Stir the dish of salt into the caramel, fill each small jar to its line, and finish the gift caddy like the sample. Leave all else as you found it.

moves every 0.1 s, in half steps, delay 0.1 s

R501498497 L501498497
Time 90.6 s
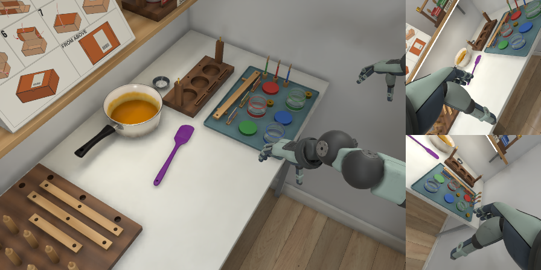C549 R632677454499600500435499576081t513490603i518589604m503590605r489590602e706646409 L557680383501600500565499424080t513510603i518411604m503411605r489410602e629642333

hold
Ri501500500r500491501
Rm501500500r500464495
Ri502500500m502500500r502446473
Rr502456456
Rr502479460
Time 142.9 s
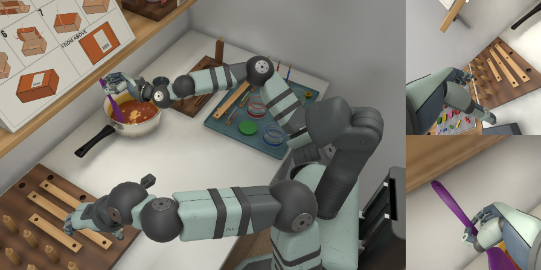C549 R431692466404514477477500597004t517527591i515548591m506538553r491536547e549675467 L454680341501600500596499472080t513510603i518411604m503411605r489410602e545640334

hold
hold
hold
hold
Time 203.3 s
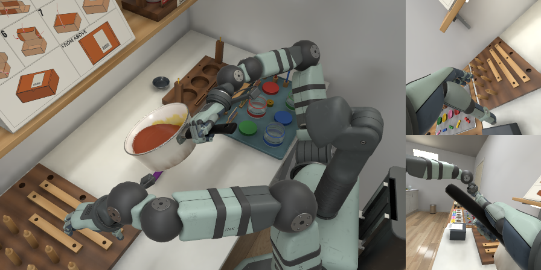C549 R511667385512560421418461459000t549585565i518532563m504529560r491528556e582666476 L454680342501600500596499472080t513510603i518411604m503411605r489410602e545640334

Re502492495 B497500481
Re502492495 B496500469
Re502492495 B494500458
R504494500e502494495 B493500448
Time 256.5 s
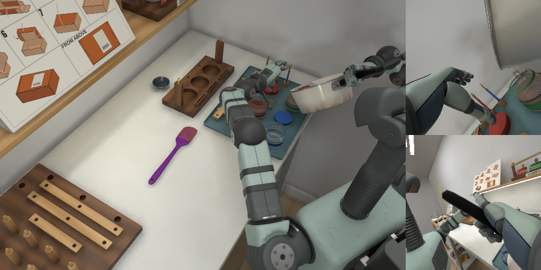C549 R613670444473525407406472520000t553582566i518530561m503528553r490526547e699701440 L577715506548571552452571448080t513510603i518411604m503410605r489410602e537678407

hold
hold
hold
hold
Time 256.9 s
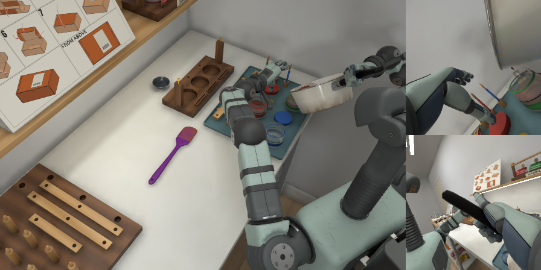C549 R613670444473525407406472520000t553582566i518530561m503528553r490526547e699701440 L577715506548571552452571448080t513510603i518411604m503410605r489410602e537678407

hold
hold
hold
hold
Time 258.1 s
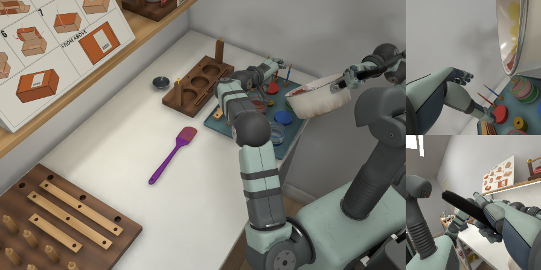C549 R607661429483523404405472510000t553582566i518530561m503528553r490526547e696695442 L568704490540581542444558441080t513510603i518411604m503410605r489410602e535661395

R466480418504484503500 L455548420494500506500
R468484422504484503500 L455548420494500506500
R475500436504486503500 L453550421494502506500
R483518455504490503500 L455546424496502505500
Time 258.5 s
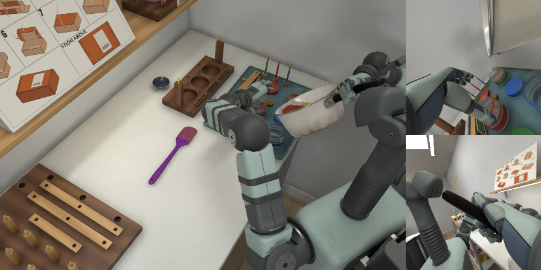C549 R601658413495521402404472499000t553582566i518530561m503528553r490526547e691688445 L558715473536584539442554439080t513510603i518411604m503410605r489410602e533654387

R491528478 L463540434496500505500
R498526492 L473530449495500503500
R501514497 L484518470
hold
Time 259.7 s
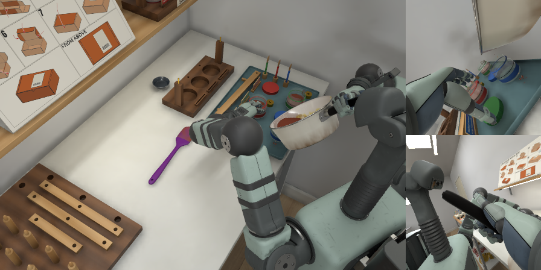C549 R599664409498520402404472496000t553582566i518530561m503528553r490526545e690689446 L551723460535587536440550437080t513510603i518411604m503410605r489410602e528652383

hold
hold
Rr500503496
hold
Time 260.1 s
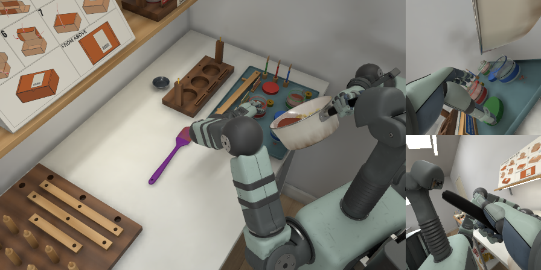C549 R599664409498520402404472496000t553582566i518530561m503528553r490526545e691689446 L551723460535587536440550437080t513510603i518411604m503410605r489410602e528652383

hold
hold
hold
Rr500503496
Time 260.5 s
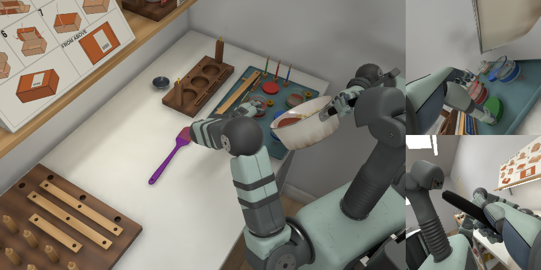C549 R599664409498520402404472497000t553582566i518530561m503528553r490526545e691689446 L551723460535587536440550437080t513510603i518411604m503410605r489410602e528652383

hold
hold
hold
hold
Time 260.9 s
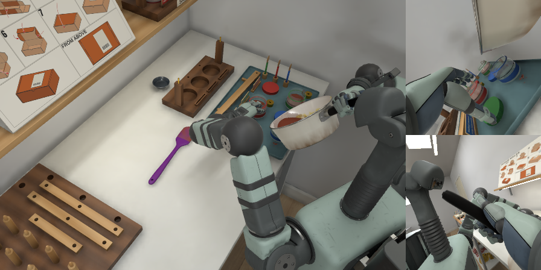C549 R599664409498520402404472497000t553582566i518530561m503528553r490526545e691689446 L551723460535587536440550437080t513510603i518411604m503410605r489410602e528652383

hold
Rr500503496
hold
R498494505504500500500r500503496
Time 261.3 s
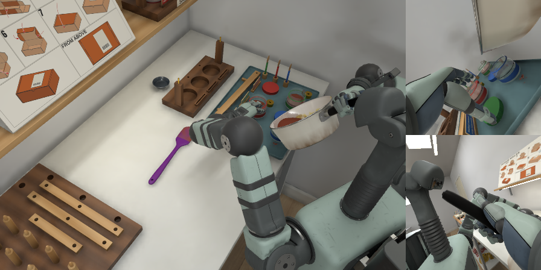C549 R599664409498520402404472496000t553582566i518530561m503528553r490525544e691689446 L551723460535587536440550437080t513510603i518411604m503410605r489410602e528652383

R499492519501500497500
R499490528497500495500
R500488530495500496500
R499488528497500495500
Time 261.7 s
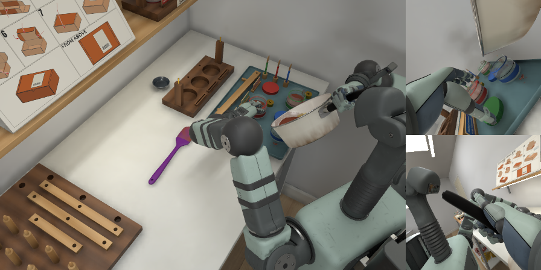C549 R599663414499515401403476498000t553582566i518530561m503528553r490525544e690689446 L551723460535587536440550437080t513510603i518411604m503410605r489410602e528652383

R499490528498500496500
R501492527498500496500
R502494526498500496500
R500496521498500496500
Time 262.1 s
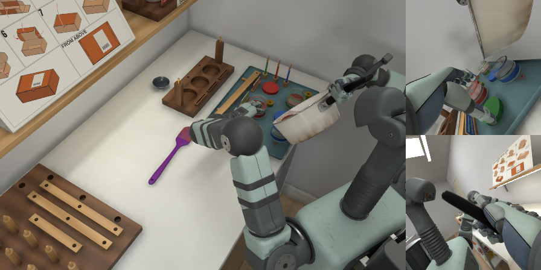C549 R599661421499509400402480499000t553582566i518530561m503528553r490525544e688689448 L551723460535587536440550437080t513510603i518411604m503410605r489410602e528652383

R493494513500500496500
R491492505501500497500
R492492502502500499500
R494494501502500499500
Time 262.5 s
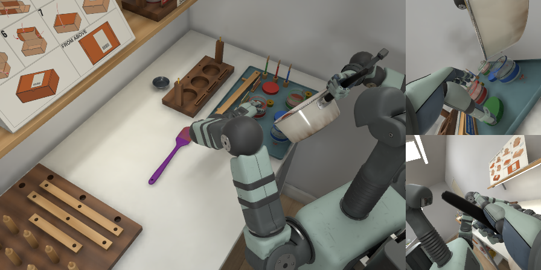C549 R599661424499505400401483500000t553582566i518530561m503528553r490525543e687689449 L551723460535587536440550437080t513510603i518411604m503410605r489410602e528652383

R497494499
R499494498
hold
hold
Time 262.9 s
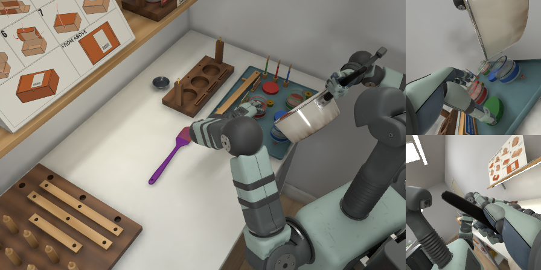C549 R598660425499503400401485500000t553582566i518530561m503528553r490525543e686689450 L551723460535587536440550437080t513510603i518411604m503410605r489410602e528652383

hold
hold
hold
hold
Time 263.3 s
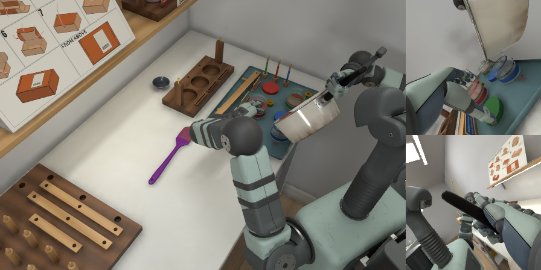C549 R598660425499503400401485500000t553582566i518530561m503528553r490525543e686689450 L551723460535587536440550437080t513510603i518411604m503410605r489410602e528652383

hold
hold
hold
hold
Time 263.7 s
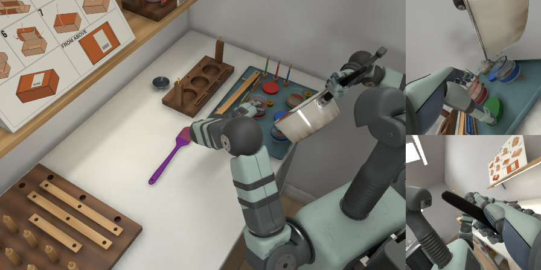C549 R598660425499503400401485500000t553582566i518530561m503528553r490525543e686689450 L551723460535587536440550437080t513510603i518411604m503410605r489410602e528652383

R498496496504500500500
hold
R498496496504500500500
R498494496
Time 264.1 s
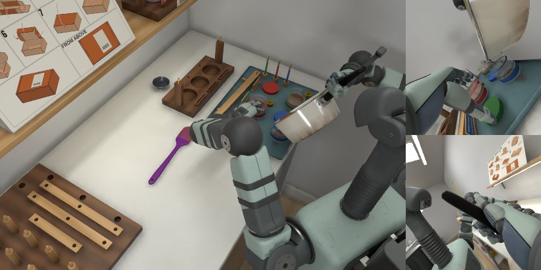C549 R598660425499503400401485500000t553582566i518530561m503528553r490525543e686689450 L551723460535587536440550437080t513510603i518411604m503410605r489410602e528652383

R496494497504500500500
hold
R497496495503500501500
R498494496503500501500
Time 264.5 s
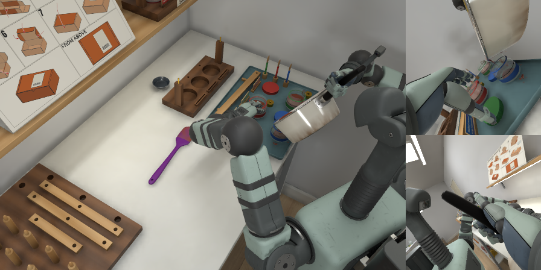C549 R597660425499502400401486500000t553582566i518530561m503528553r490525543e685689450 L551723460535587536440550437080t513510603i518411604m503410605r489410602e528652383

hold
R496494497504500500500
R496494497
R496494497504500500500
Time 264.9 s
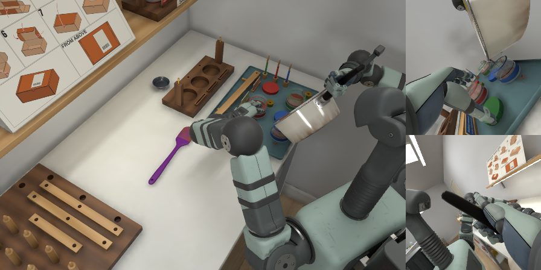C549 R597659425500501400401487500000t553582566i518530561m503528553r490525543e685689450 L551723460535587536440550437080t513510603i518411604m503410605r489410602e528652383

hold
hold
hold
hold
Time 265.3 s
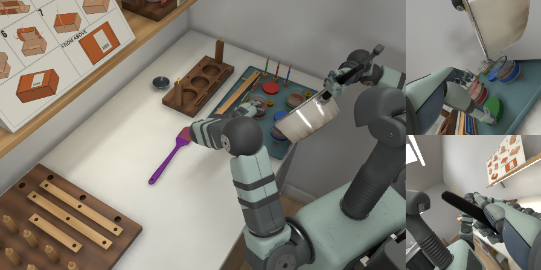C549 R596659426500501400401488500000t553582566i518530561m503528553r490525543e685688450 L551723460535587536440550437080t513510603i518411604m503410605r489410602e528652383

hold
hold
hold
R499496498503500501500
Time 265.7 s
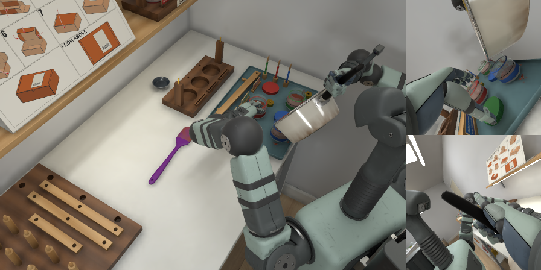C549 R596659426500501400401488500000t553582566i518530561m503528553r490525543e685688450 L551723460535587536440550437080t513510603i518411604m503410605r489410602e528652383

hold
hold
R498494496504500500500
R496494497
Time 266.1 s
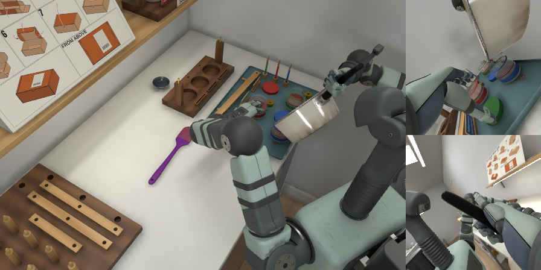C549 R596659426500500400401488501000t553582566i518530561m503528553r490525543e685688451 L551723460535587536440550437080t513510603i518411604m503410605r489410602e528652383

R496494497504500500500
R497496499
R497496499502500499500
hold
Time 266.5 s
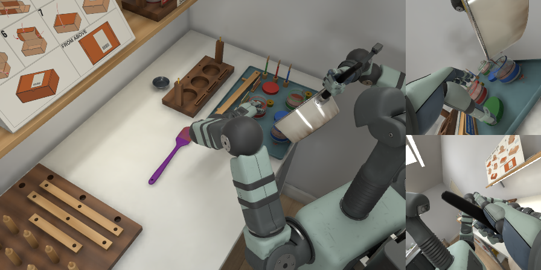C549 R596659426500500400401489501000t553582566i518530561m503528553r490525543e684688451 L551723460535587536440550437080t513510603i518411604m503410605r489410602e528652383

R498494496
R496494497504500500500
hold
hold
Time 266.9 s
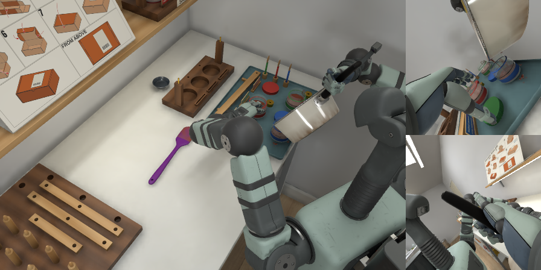C549 R595658427500498400400490501000t553582566i518530561m503528553r490525543e684688451 L551723460535587536440550437080t513510603i518411604m503410605r489410602e528652383

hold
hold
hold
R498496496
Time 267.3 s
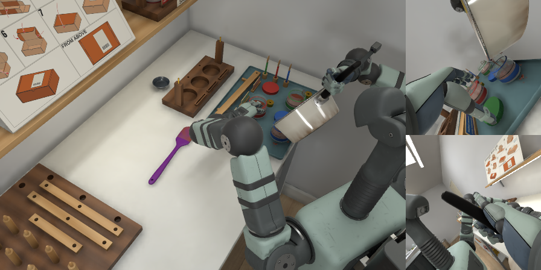C549 R595658427500498400400490501000t553582566i518530561m503528553r490525543e683688451 L551723460535587536440550437080t513510603i518411604m503410605r489410602e528652383

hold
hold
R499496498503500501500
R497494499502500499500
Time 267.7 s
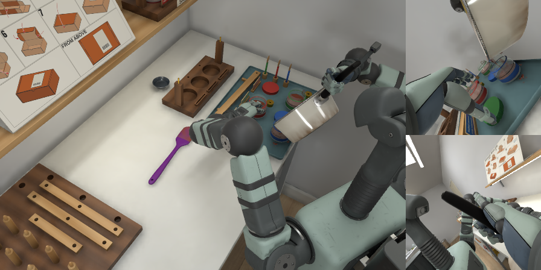C549 R595658427500498400400490501000t553582566i518530561m503528553r490525543e683688451 L551723460535587536440550437080t513510603i518411604m503410605r489410602e528652383

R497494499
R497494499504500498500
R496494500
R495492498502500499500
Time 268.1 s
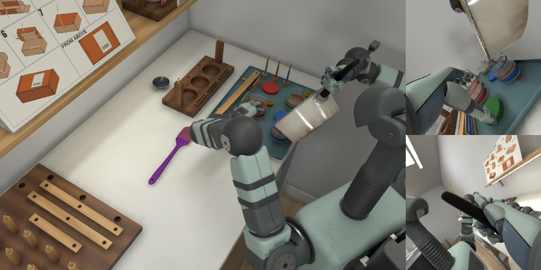C549 R595658428500497400400492501000t553582566i518530561m503528553r490525543e683688452 L551723460535587536440550437080t513510603i518411604m503410605r489410602e528652383

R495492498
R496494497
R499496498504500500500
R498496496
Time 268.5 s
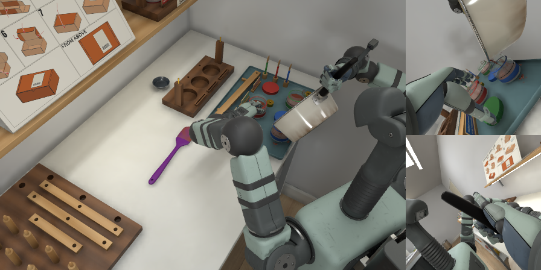C549 R594657428500496400400492501000t553582566i518530561m503528553r490525543e682687452 L551723460535587536440550437080t513510603i518411604m503410605r489410602e528652383

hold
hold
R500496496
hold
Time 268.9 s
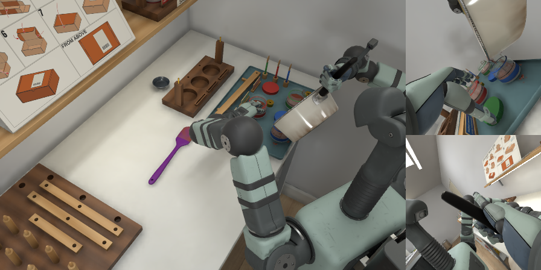C549 R594657429500496400400493501000t553582566i518530561m503528553r490525543e682687452 L551723460535587536440550437080t513510603i518411604m503410605r489410602e528652383

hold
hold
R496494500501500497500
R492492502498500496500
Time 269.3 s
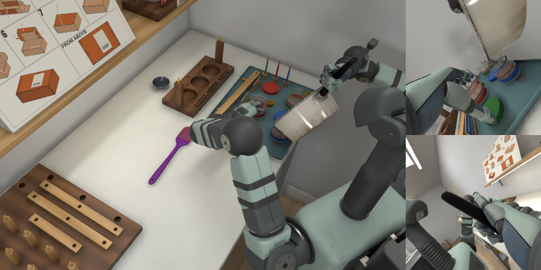C549 R594657429500495400400493501000t553582566i518530561m503528553r490525543e682687452 L551723460535587536440550437080t513510603i518411604m503410605r489410602e528652383

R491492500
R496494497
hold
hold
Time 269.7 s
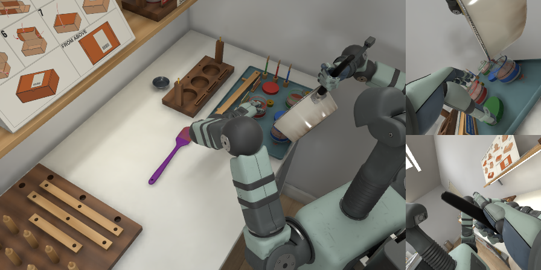C549 R593656430500493400400495501000t553582566i518530561m503528553r490525543e680687453 L551723460535587536440550437080t513510603i518411604m503410605r489410602e528652383

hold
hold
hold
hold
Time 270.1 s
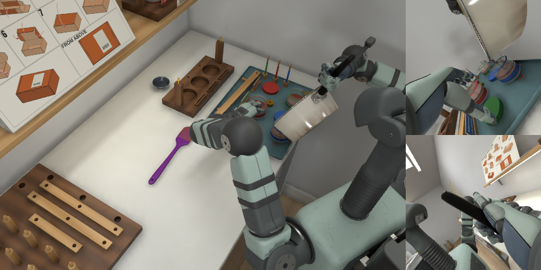C549 R593656430500493400400495501000t553582566i518530561m503528553r490525543e681687453 L551723460535587536440550437080t513510603i518411604m503410605r489410602e528652383

hold
R499496498
R499494498504500498500
R499494498
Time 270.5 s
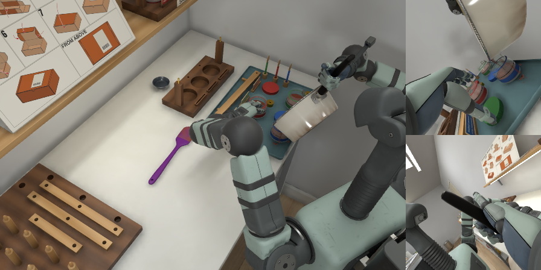C549 R593656430500493400400495501000t553582566i518530561m503528553r490525543e680687453 L551723460535587536440550437080t513510603i518411604m503410605r489410602e528652383

hold
hold
hold
hold
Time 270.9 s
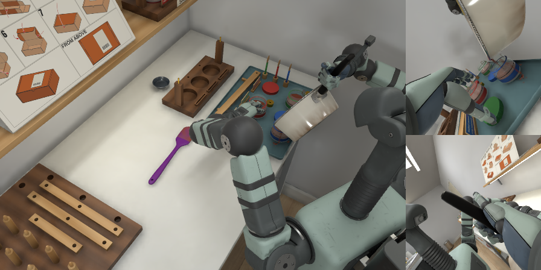C549 R593656430499493400400496501000t553582566i518530561m503528553r490526543e680687453 L551723460535587536440550437080t513510603i518411604m503410605r489410602e528652383

hold
hold
hold
R497498495
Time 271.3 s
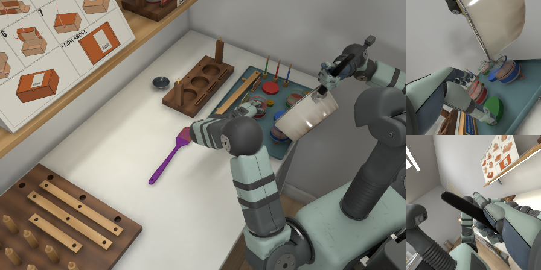C549 R593656430499493400400496501000t553582566i518530561m503528553r490526543e680687453 L551723460535587536440550437080t513510603i518411604m503410605r489410602e528652383

hold
hold
hold
hold
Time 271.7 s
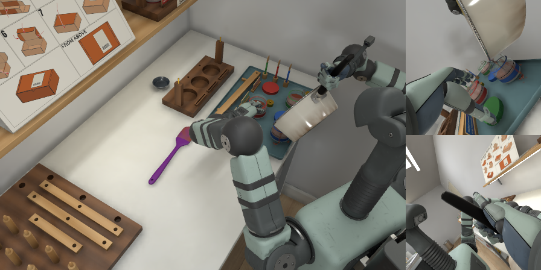C549 R592656430499493400400496501000t553582566i518530561m503528553r490526543e680687453 L551723460535587536440550437080t513510603i518411604m503410605r489410602e528652383

hold
hold
hold
R496494497502502499500
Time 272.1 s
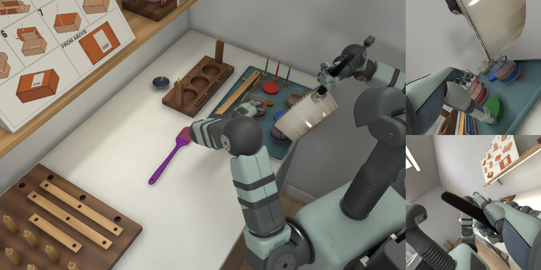C549 R592656430499493400400496501000t553582566i518530561m503528553r490526543e680687453 L551723460535587536440550437080t513510603i518411604m503410605r489410602e528652383

R494492501499502498500
R494492501501500497500
hold
hold
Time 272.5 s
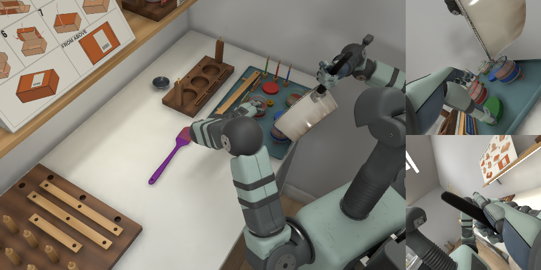C549 R592655431499491400400497501000t553582566i518530561m503528553r490526543e680687453 L551723460535587536440550437080t513510603i518411604m503410605r489410602e528652383

R500496496503500501500
hold
hold
hold
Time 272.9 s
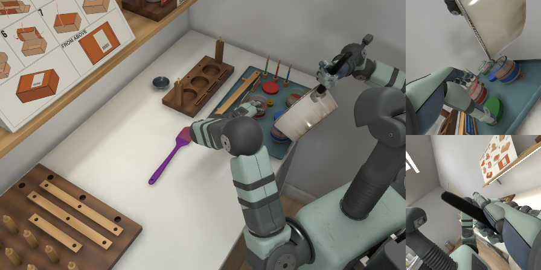C549 R591655431499490400400498501000t553582566i518530561m503528553r490526543e679687453 L551723460535587536440550437080t513510603i518411604m503410605r489410602e528652383

hold
hold
hold
R501498493
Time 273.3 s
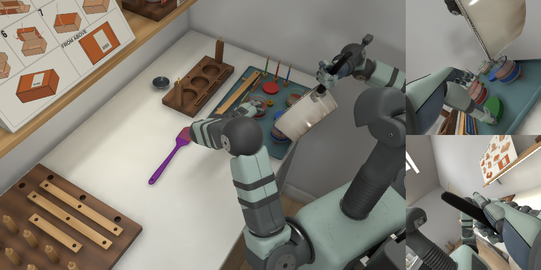C549 R591655431499490400400498501000t553582566i518530561m503528553r490526543e679687453 L551723460535587536440550437080t513510603i518411604m503410605r489410602e528652383

R509502486509500504500
R517506477512500510500
R522508473515500510500
R524510472515500510500
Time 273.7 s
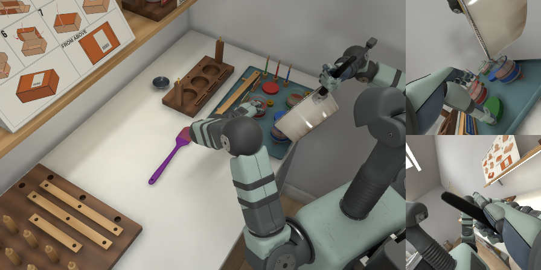C549 R594657428499494400400493501000t553582566i518530561m503528553r490525543e681687452 L551723460535587536440550437080t513510603i518411604m503410605r489410602e528652383

R522510473515500510500
R520510474514500509500
R519508476514500509500
R518506479514500509500
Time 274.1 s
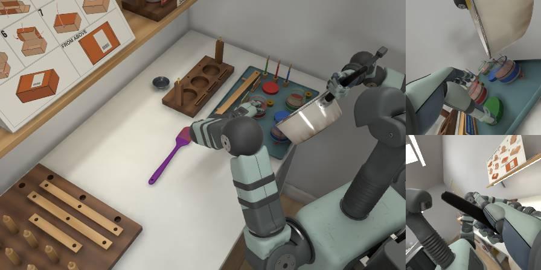C549 R598659424499501400401488501000t553582566i518530561m503528553r490525543e687689449 L551723460535587536440550437080t513510603i518411604m503410605r489410602e528652383

R513504482512500510500
R509502484510500506500
R507502487510500506500
R506502490
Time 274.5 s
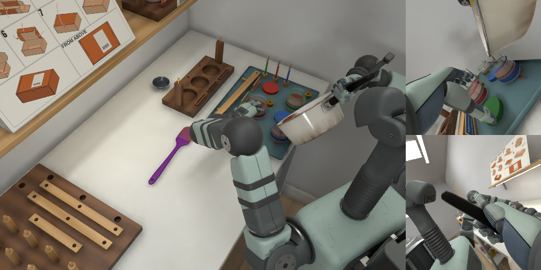C549 R602662420499506400402482500000t553582566i518531561m503528553r490525543e690691447 L551723460535587536440550437080t513510603i518411604m503410605r489410602e528652383

R503500494506500503500
hold
hold
R498496496
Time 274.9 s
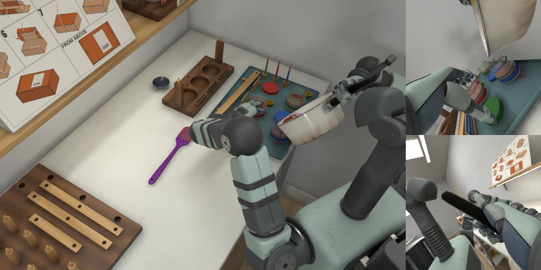C549 R602662420499508400402481500000t553582566i518531561m503528553r490525543e691692446 L551723460535587536440550437080t513510603i518411604m503410605r489410602e528652383

hold
hold
R500496496505500502500
hold
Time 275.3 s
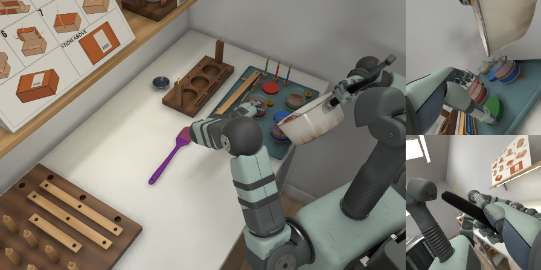C549 R602662420499507400402481500000t553582566i518531561m503528553r490525543e691692447 L551723460535587536440550437080t513510603i518411604m503410605r489410602e528652383

hold
hold
hold
hold
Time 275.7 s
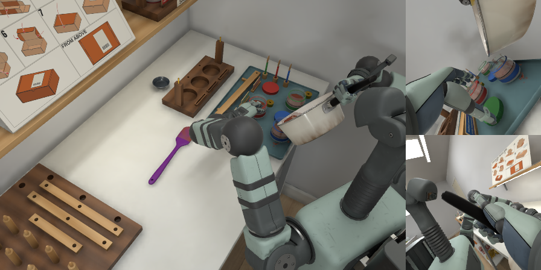C549 R602662420499508400402481500000t553582566i518531561m503528553r490525543e691692447 L551723460535587536440550437080t513510603i518411604m503410605r489410602e528652383

hold
hold
hold
hold
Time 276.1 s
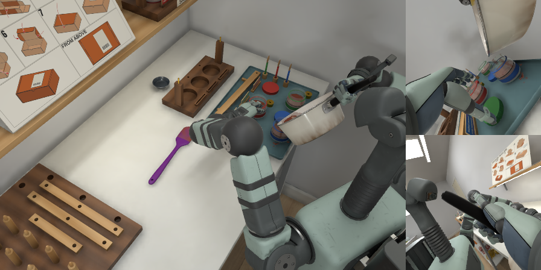C549 R602662420499508400402481500000t553582566i518531561m503528553r490525543e691692447 L551723460535587536440550437080t513510603i518411604m503410605r489410602e528652383

R498484496
R498470496508500502500
R489464497514506506500
R479468495520512512500
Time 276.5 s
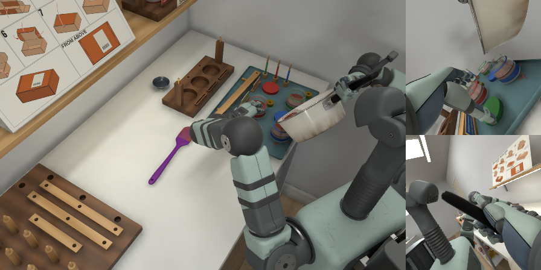C549 R602660420499508400402481500000t553582566i518531561m503528553r490525543e690690447 L551723460535587536440550437080t513510603i518411604m503410605r489410602e528652383

R475478495525516514500
R473488496528518515500
R473494496529518516500m501503493
R472496494529518516500
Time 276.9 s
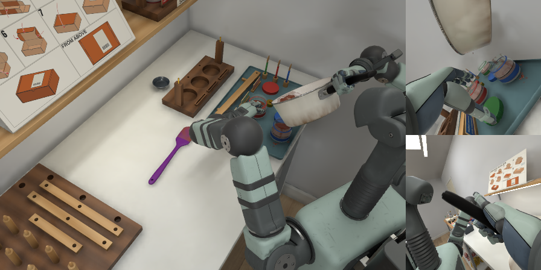C549 R596656420485523404405471508000t553582566i518531561m503528553r490525543e689686446 L551723460535587536440550437080t513510603i518411604m503410605r489410602e528652383

R472500494529518516500
R472506494529520516500e505494493
R472516494531520515500
R472524494530518514500
